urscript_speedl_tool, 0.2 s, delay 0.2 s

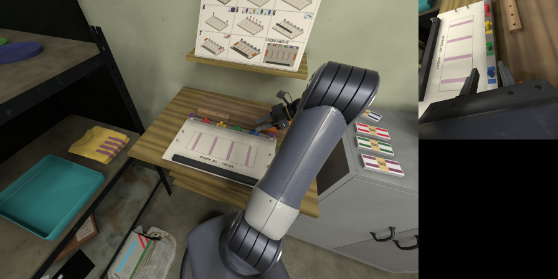R 221 510 524, -75 65 14, 20 1 98, 42. Base. Camera 601, 0 76 65, 100 0 0

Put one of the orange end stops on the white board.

speedl(in_tool([-0.155, 0.087, -0.049, 0.14, -0.04, -0.09]), a=5)
rq_move(157)
set_base([0.000, 0.000, 0.00])
